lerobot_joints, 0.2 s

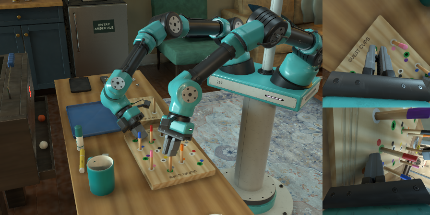R joints 2 71 49 34 65 -18, 794 -116 35, 0 77 -64, 0 64 77, 0. L joints -13 68 61 -42 37 -138, 882 77 97, 42 1 -91, 2 -100 0, 9. Camera 1605 619 709, -70 -56 -45, -62 78 0
{"right_j1.pos": 1.6, "right_j2.pos": 70.9, "right_j3.pos": 49.5, "right_j4.pos": 33.8, "right_j5.pos": 64.9, "right_j6.pos": -17.6, "right_grip.pos": 0, "left_j1.pos": -13.3, "left_j2.pos": 68.1, "left_j3.pos": 61.1, "left_j4.pos": -42.5, "left_j5.pos": 37.1, "left_j6.pos": -138.3, "left_grip.pos": 9}

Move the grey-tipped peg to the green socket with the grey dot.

{"right_j1.pos": 1.6, "right_j2.pos": 71.2, "right_j3.pos": 49.4, "right_j4.pos": 33.4, "right_j5.pos": 64.5, "right_j6.pos": -17.6, "right_grip.pos": 0, "left_j1.pos": -13.0, "left_j2.pos": 68.7, "left_j3.pos": 61.3, "left_j4.pos": -43.1, "left_j5.pos": 36.4, "left_j6.pos": -137.7, "left_grip.pos": 0}
